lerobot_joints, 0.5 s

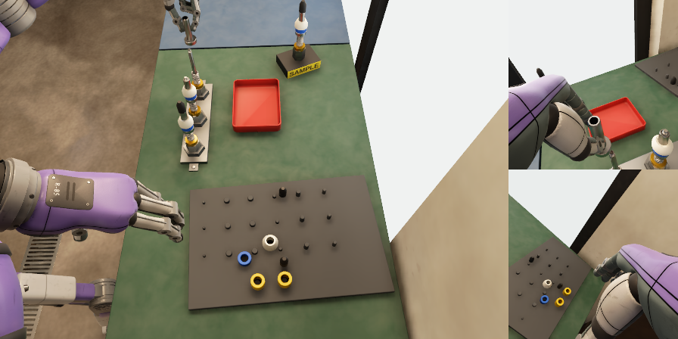R joints 134 30 -66 118 -97 110 -96, 418 -46 381, 0 0 -100, 100 0 0, 96, tips 15 -12 123, 21 106 124, 4 106 125, -13 107 122. L joints 113 76 -76 57 118 -75 -25, 514 513 232, -4 -35 -94, -98 18 -3, 2, tips 15 -36 124, 16 -61 125, 6 -45 63, -10 -43 56. Torso joints 442. Base. Camera 558 -250 806, 6 51 -86, 98 -18 -4
{"right_j1.pos": 134.3, "right_j2.pos": 30.4, "right_j3.pos": -65.5, "right_j4.pos": 118.3, "right_j5.pos": -96.6, "right_j6.pos": 110.3, "right_j7.pos": -96.5, "right_grip.pos": 100, "right_thumb_x.pos": 14.9, "right_thumb_y.pos": -12.0, "right_thumb_z.pos": 123.1, "right_index_x.pos": 21.1, "right_index_y.pos": 105.6, "right_index_z.pos": 124.2, "right_middle_x.pos": 4.0, "right_middle_y.pos": 106.3, "right_middle_z.pos": 125.3, "right_ring_x.pos": -12.5, "right_ring_y.pos": 106.7, "right_ring_z.pos": 121.6, "left_j1.pos": 112.7, "left_j2.pos": 76.2, "left_j3.pos": -75.6, "left_j4.pos": 57.1, "left_j5.pos": 117.8, "left_j6.pos": -74.7, "left_j7.pos": -25.3, "left_grip.pos": 2, "left_thumb_x.pos": 15.2, "left_thumb_y.pos": -35.6, "left_thumb_z.pos": 124.2, "left_index_x.pos": 15.9, "left_index_y.pos": -60.6, "left_index_z.pos": 125.0, "left_middle_x.pos": 6.1, "left_middle_y.pos": -45.4, "left_middle_z.pos": 62.8, "left_ring_x.pos": -10.3, "left_ring_y.pos": -42.7, "left_ring_z.pos": 56.1, "t1.pos": 441.9, "forward.pos": 0.0, "left.pos": 0.0, "turn_left.pos": 0.0}

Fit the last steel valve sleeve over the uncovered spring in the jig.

{"right_j1.pos": 134.3, "right_j2.pos": 30.4, "right_j3.pos": -65.5, "right_j4.pos": 118.3, "right_j5.pos": -96.6, "right_j6.pos": 110.3, "right_j7.pos": -96.5, "right_grip.pos": 100, "right_thumb_x.pos": 14.9, "right_thumb_y.pos": -12.0, "right_thumb_z.pos": 123.1, "right_index_x.pos": 21.1, "right_index_y.pos": 105.6, "right_index_z.pos": 124.3, "right_middle_x.pos": 3.9, "right_middle_y.pos": 106.3, "right_middle_z.pos": 125.3, "right_ring_x.pos": -12.6, "right_ring_y.pos": 106.7, "right_ring_z.pos": 121.6, "left_j1.pos": 112.9, "left_j2.pos": 74.5, "left_j3.pos": -74.8, "left_j4.pos": 50.9, "left_j5.pos": 117.4, "left_j6.pos": -77.2, "left_j7.pos": -29.2, "left_grip.pos": 0, "left_thumb_x.pos": 17.0, "left_thumb_y.pos": -48.4, "left_thumb_z.pos": 120.1, "left_index_x.pos": 17.7, "left_index_y.pos": -48.5, "left_index_z.pos": 121.0, "left_middle_x.pos": 6.1, "left_middle_y.pos": -45.4, "left_middle_z.pos": 62.7, "left_ring_x.pos": -10.3, "left_ring_y.pos": -41.9, "left_ring_z.pos": 56.7, "t1.pos": 441.9, "forward.pos": 0.0, "left.pos": 0.0, "turn_left.pos": 0.0}
